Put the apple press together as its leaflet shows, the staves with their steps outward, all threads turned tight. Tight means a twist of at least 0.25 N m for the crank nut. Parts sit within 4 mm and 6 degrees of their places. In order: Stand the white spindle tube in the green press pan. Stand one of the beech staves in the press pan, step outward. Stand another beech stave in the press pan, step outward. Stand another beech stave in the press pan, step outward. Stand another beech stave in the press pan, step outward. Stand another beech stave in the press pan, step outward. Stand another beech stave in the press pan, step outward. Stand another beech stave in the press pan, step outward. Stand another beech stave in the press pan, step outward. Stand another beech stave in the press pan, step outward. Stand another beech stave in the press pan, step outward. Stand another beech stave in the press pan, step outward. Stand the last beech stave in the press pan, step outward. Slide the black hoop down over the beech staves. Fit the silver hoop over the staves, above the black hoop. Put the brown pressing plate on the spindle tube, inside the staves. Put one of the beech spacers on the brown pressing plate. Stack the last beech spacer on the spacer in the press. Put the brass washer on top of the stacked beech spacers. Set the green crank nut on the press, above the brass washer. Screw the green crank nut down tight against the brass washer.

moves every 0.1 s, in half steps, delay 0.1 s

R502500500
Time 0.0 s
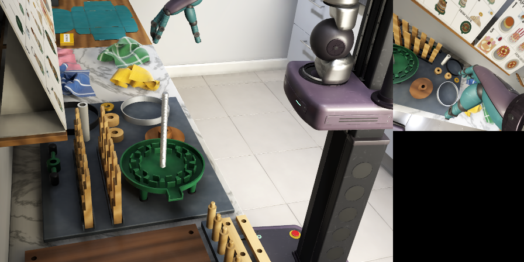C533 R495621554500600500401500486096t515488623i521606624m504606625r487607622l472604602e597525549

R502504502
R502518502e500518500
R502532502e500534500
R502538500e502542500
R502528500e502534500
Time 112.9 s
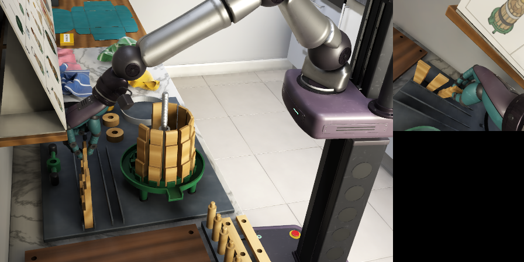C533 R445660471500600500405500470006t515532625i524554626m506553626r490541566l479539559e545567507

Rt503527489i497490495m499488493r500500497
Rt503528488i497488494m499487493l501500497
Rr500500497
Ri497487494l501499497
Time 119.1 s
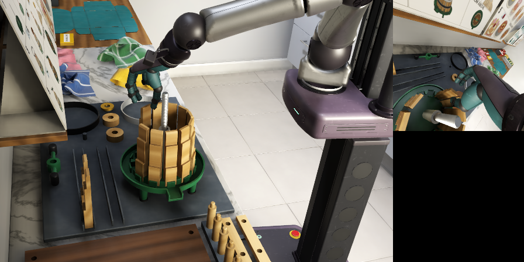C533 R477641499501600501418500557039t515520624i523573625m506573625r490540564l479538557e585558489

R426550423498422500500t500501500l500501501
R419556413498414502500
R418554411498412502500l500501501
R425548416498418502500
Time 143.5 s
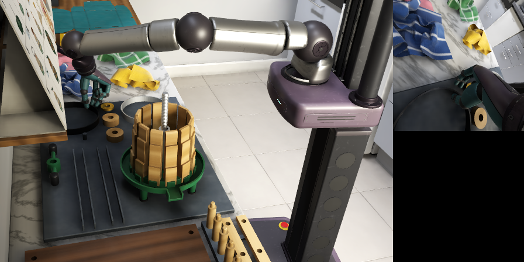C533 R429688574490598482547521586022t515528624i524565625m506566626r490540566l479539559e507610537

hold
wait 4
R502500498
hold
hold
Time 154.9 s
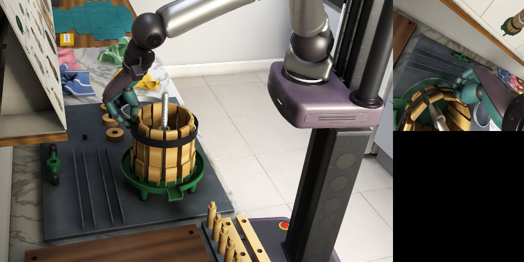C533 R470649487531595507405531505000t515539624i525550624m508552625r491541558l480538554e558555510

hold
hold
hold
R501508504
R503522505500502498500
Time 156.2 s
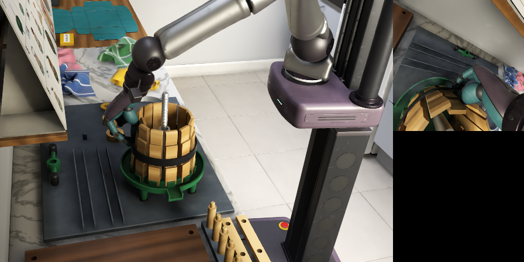C533 R470663488531595505405531508000t515539624i525550624m508552625r491541558l480538554e555560507

R504500503500500498500
hold
hold
Rt500505498i501505501m501502499l499500500
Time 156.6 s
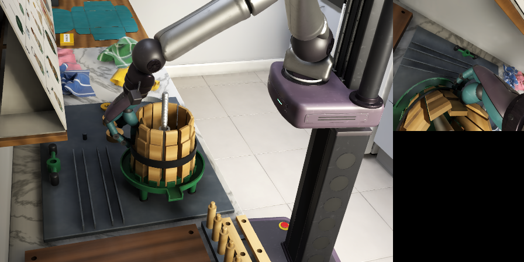C533 R470663488531595505405530509000t515539624i525550624m508552625r491541558l480538554e555561507

Rt499500500i500507501m501507500
Rt499500500i500507501
Rt499500500i499507500m500507499
R502500502i501506500m501507499
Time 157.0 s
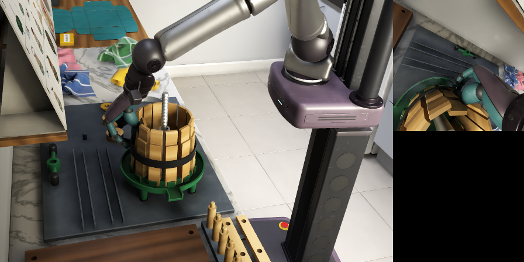C533 R470663488531595505405531509003t515539624i525556624m509558624r490541558l479538554e554561507

R502500502500500502500i502506500m501508500
Ri504508501m502509502
Ri503508501
Rm501503501
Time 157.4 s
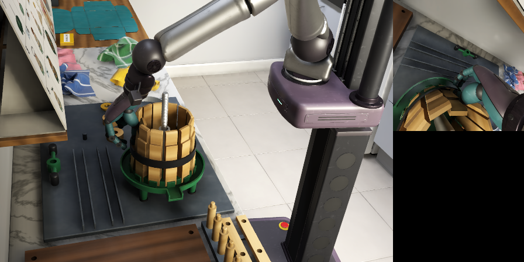C533 R470664488531595505405530509013t516539624i528566625m510569625r490541558l479538554e555561506

Ri501503500
hold
hold
R502494502
R502488502
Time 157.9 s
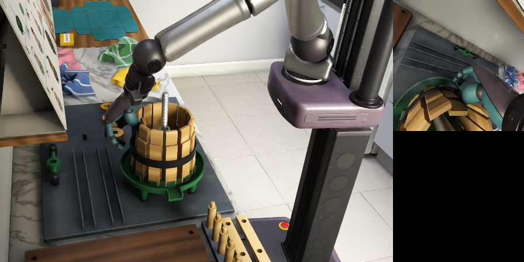C533 R470664488531595505405530509016t515539624i529570625m511570625r490541558l479538554e555561506

R500478502
R500470502
R496458501500498500500
R492448499500496500500
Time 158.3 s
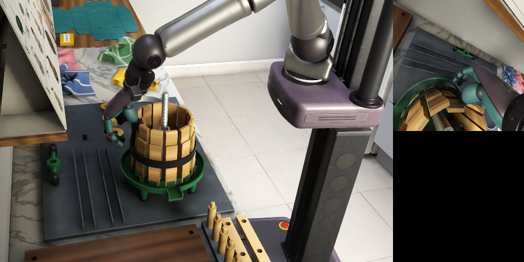C533 R470660488531595505405530509016t515539624i529570625m511570625r490541558l479538554e555560507

R488434498500496500500
R488422498500496500500
R494410501
R497412508500496500500i499500500m499501500
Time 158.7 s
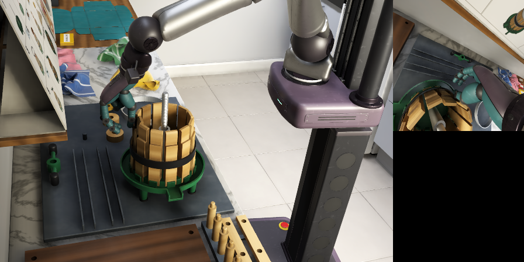C533 R468647488531595506405530506016t515539624i529570625m511570625r490541558l479538554e557556511

R500454535498484502500i496501500m496501500
R499506565498470502500i496502500m496502500
R498552599495454503500i496502500m496501500
R498572619495444505500i496501500m497501500
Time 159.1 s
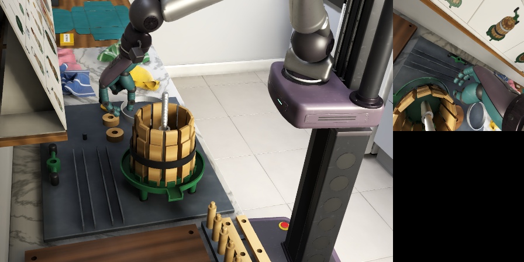C533 R467644496529595510405530491017t515539624i525572625m506572625r490541558l479538554e556551519

R498580632493440505500
R499582636493438505500i498500500e439486609
R497582635493436505500i499500500
R497584635493436507500
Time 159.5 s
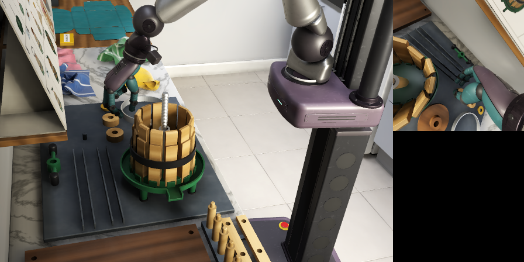C533 R466659519522596515414527457018t515540624i522572625m504572625r490541558l479538554e546548537

R497584635493436505500
R497582637491436505500
R496578633491438503500
R498572623491442503500
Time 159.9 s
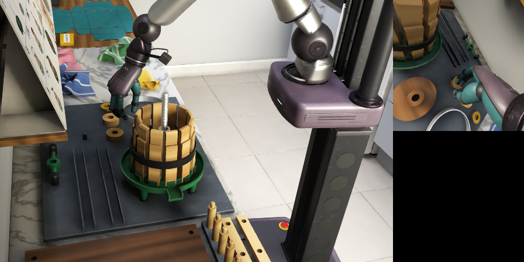C533 R465672539515597518433523430018t515540624i521572625m504572625r490541558l479538554e536551556

R498558597492454501500
R501540569494468501500
R502522537
R501508516500492500500
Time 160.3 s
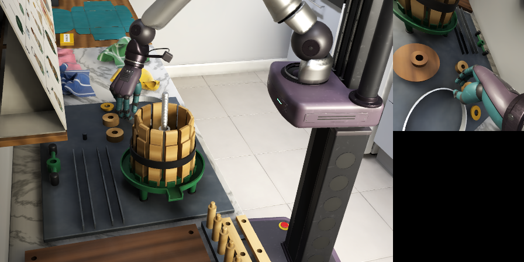C533 R464682555509598517453519414018t515540624i521572625m504572625r490541558l479538554e529560576

hold
hold
hold
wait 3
R502500498
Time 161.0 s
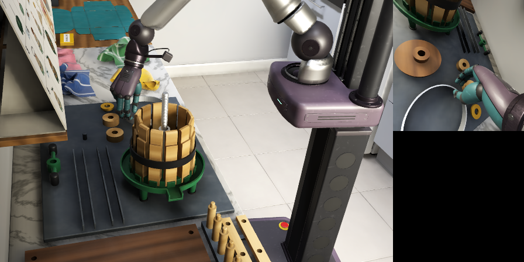C533 R464682556509598517455520413018t515540624i521572625m504572625r490541558l479538554e528561578

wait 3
R502498500
hold
R502500500
R500510500
R500520502e488514498
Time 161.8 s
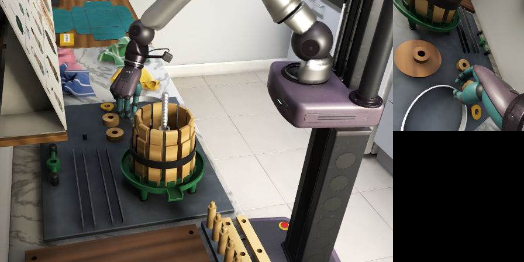C533 R464682556509598517455520413018t515540624i521572625m504572625r490541558l479538554e528561578

R500528502e484518499
R500528502
R502520502
hold
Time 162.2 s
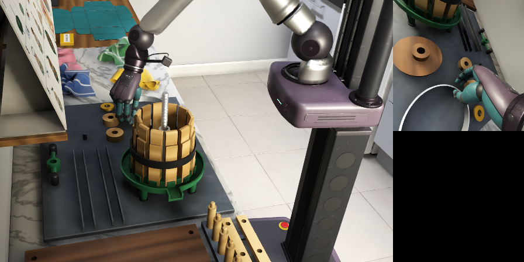C533 R464687556509598517455520413018t515540624i521572625m504572625r490541558l479538554e525563578

R502502500
hold
hold
Rt500501501i502496500m502495500r500500509l500501506
hold
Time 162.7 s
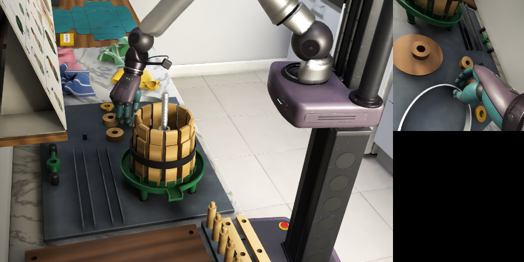C533 R464688556509598517455520413018t515540624i521572625m504572625r490541558l479538554e525564578

Rt500502501i502496500m501495500
Rt500503500i501496500m500495500
Ri500496500m500495500
Ri500495500m500495500
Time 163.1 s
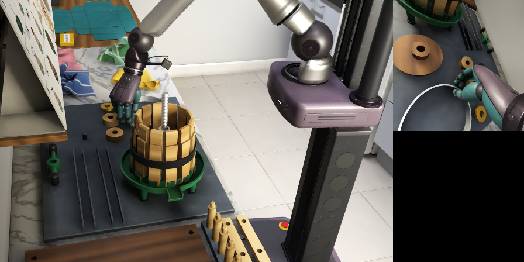C533 R464688556509598517455520413010t515541625i524567625m506566625r490541566l478539560e525564578

Rt500501500i500495500m500495500
Ri500495500m500495500
Ri500495500m500495500
Ri500495500m500495500
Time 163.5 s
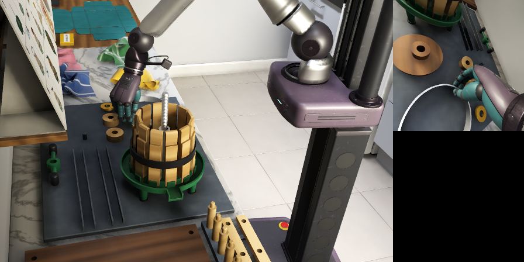C533 R464688556509598517455520413003t515542625i524561625m506560625r490541566l478539560e525564578

Rt500499500i500495500m500500499
Ri500495500
Rt501507497i499497499m500496498r500500499
Rt502521491i498492496m500489496r500500497l501501498
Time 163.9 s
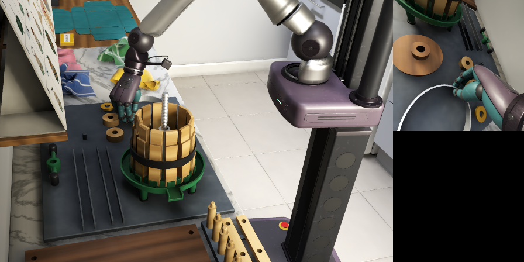C533 R464688556509598517455520413001t515541625i524556626m506558625r490541566l478539560e525564578

Rt504530485i497488494m499485494
Ri497487494r500500497l501500497
Rm499486493r499500497l500500497
Rt504529485
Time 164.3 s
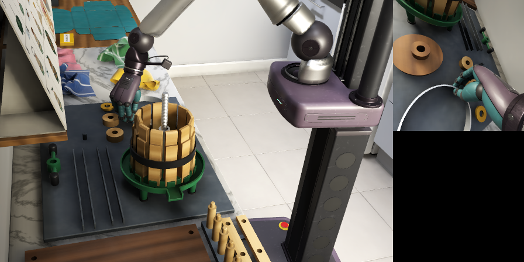C533 R464688556509598517455520413000t515543624i523555625m506555625r491541563l479539557e525564578

Rr500500497l500500498
Rt503530484m497485492l501501498
Rr500501498l502498499
Rm497489494
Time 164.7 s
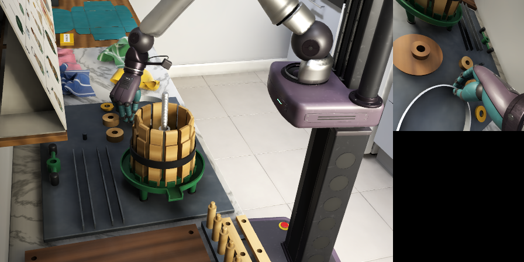C533 R464688556509598517455519413000t516543624i523555624m509556625r490541559l480539554e525564579

hold
hold
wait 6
R502496500504500499500
R500490498509500495500
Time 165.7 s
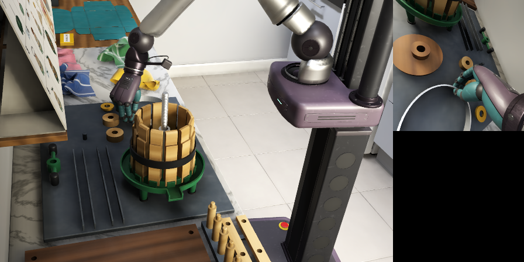C533 R464688556509598517455519413000t515544624i523555625m507556625r490541559l480538554e525564579

R500484498513500494500
R500474498513500492500
R502460500511500494500
R501446496507502497500
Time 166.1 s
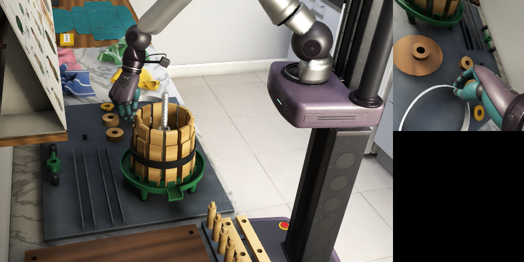C533 R464685556513596524456527415000t515543624i523555625m507557625r490541559l480538554e526562572

R504430474502506498500
R509420449502510500500
R513408423502514500500
R515398409502518500500
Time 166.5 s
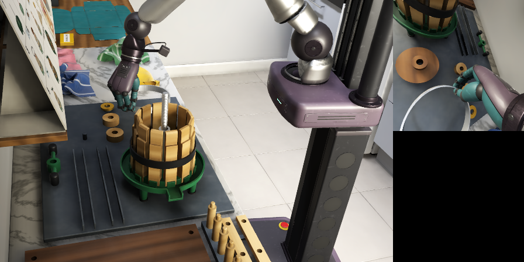C533 R464674551514596525452528417000t515543624i523555624m508557625r490541559l480538554e530557568

R514390403500520500500
R517388401500520498500
R517388401500518498500
R517388401500518498500
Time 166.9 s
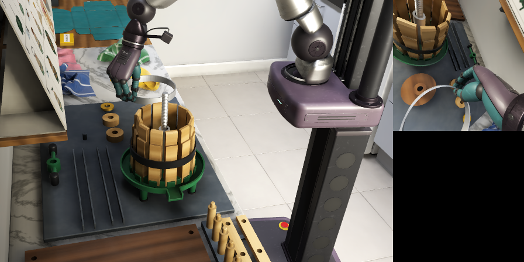C533 R467653532517596522442528423000t515544624i523555624m508557625r490541559l480538554e544546555

R514388403500520500500
R514388403500520500500
R516390403502520498500
R517392399502520498500
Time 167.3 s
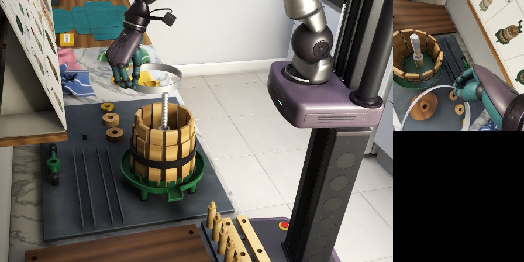C533 R470634515519596520434528431000t515544624i523555624m508557625r490541559l480538554e553541548

R518396395500520498500
R519408390500520500500
R518444383500522500500e511508447
R518488379500522500500
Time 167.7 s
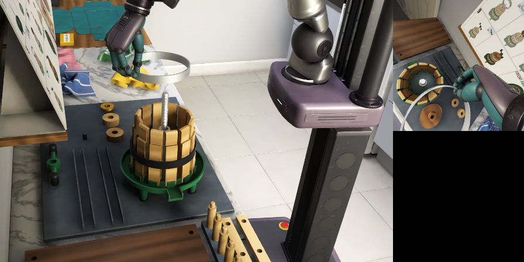C533 R472619495522596518426528439000t515544624i523555624m508557625r490541559l480538554e558540542

R518536392500522498500
R515566413500518498500
R511574449500512500500
R506566479
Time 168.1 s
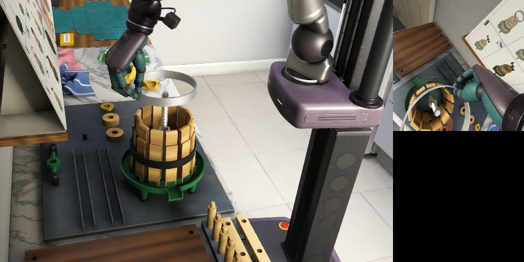C533 R475626480524596515420529448000t515544624i523555624m508557625r490541559l480538554e556543534

R505550497
R504534503
R504518503
hold
